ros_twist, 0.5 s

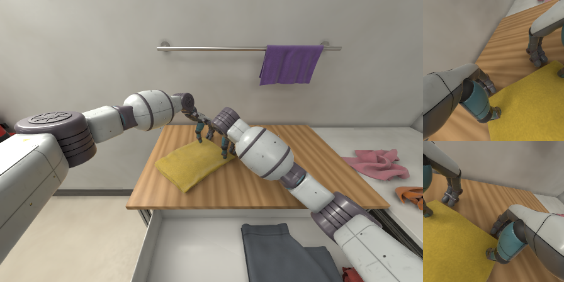R 821 -87 186, -2 11 -99, 75 -65 -8, 42, tips 21 27 153, 30 89 154, 6 89 154. L 950 39 185, -12 2 -99, -66 74 9, 42, tips 22 -27 153, 30 -89 155, 6 -89 154. Base. Head 0 36. Camera 241 0 680, 81 0 -59, 0 -100 0

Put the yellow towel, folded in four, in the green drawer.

right_twist: {linear: {x: 0.000, y: 0.000, z: -0.018}, angular: {x: 0.00, y: 0.00, z: 0.00}}
right_gripper: {position: 0.042}
right_thumb: {thumb_x: 0.000, thumb_y: 0.000, thumb_z: 0.000}
right_index: {index_x: 0.000, index_y: 0.000, index_z: 0.000}
right_middle: {middle_x: 0.000, middle_y: 0.000, middle_z: 0.000}
left_twist: {linear: {x: 0.000, y: -0.002, z: -0.018}, angular: {x: 0.00, y: 0.00, z: 0.00}}
left_gripper: {position: 0.041}
left_thumb: {thumb_x: 0.000, thumb_y: 0.000, thumb_z: 0.000}
left_index: {index_x: 0.000, index_y: 0.000, index_z: 0.000}
left_middle: {middle_x: 0.000, middle_y: 0.000, middle_z: 0.000}
cmd_vel: {linear: {x: 0.000, y: 0.000}, angular: {z: 0.000}}
head: {pan: 0.00, tilt: 0.00}
